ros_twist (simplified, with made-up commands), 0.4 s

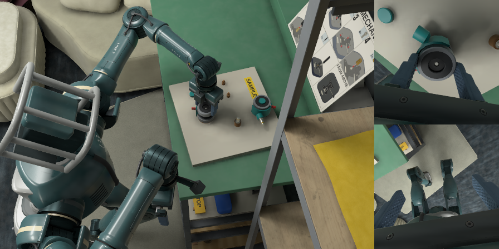R 338 -100 289, 0 0 -100, 0 -100 0, 110. L 398 338 83, 0 0 -100, 83 -56 -1, 59. Base. Camera 470 -532 1337, -9 53 -84, 99 11 -3

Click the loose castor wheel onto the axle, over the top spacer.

right_twist: {linear: {x: 0.000, y: 0.000, z: 0.000}, angular: {x: 0.00, y: 0.00, z: 0.00}}
right_gripper: {position: 0.110}
left_twist: {linear: {x: 0.000, y: 0.000, z: 0.005}, angular: {x: 0.00, y: 0.00, z: 0.00}}
left_gripper: {position: 0.069}
cmd_vel: {linear: {x: 0.000, y: 0.000}, angular: {z: 0.000}}
